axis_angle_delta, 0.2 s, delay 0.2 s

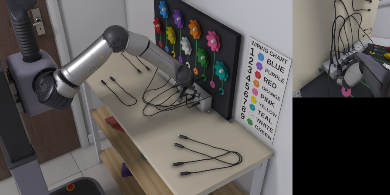R 615 -240 99, 62 -29 -73, 0 93 -37, 3, tips 14 27 90, 16 47 92, 6 38 53, -8 36 47. Base. Camera -105 -1169 1013, 36 70 -62, 86 -50 -6

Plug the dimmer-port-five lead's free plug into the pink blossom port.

position: 4.1 0.1 1.9; rotation: -0.05 0.90 -0.43 3.4; gripper: 0.0; thumb: 0.1 0.5 -0.2; index: 0.1 -0.6 -0.3; middle: 0.0 0.0 0.0; ring: 0.0 -0.1 0.0
base: 0.0 0.0 0.0
